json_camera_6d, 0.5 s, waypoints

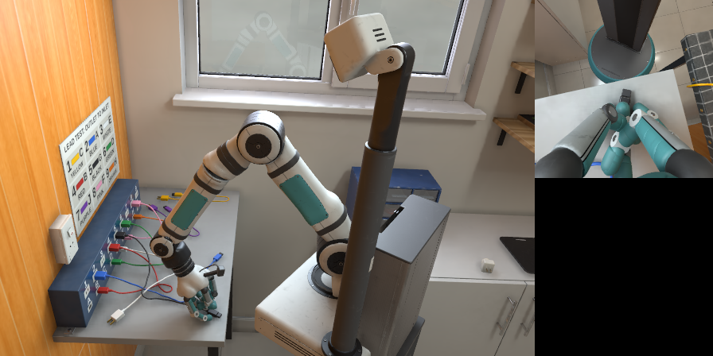R -157 378 1223, 45 83 33, -83 53 -20, 21, tips 0 24 109, -23 9 81, 14 18 147, 4 -8 128, -21 -7 146. Base. Camera 944, 5 -88 -48
{"arm": {"position": [-0.157, 0.378, 1.223], "rotation": [0.339, 0.184, -0.923, -0.827, 0.525, -0.199], "gripper": 0.021, "thumb": [0.000, 0.024, 0.109], "index": [-0.023, 0.009, 0.081], "middle": [0.014, 0.018, 0.147], "ring": [0.004, -0.008, 0.128], "little": [-0.021, -0.007, 0.146]}, "base": [0.000, 0.000, 0.000]}

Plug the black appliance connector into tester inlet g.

{"arm": {"position": [-0.157, 0.378, 1.223], "rotation": [0.339, 0.184, -0.923, -0.827, 0.525, -0.199], "gripper": 0.020, "thumb": [0.000, 0.028, 0.099], "index": [-0.020, 0.007, 0.094], "middle": [0.006, 0.010, 0.147], "ring": [0.008, -0.012, 0.122], "little": [-0.012, -0.004, 0.147]}, "base": [0.000, 0.000, 0.000]}
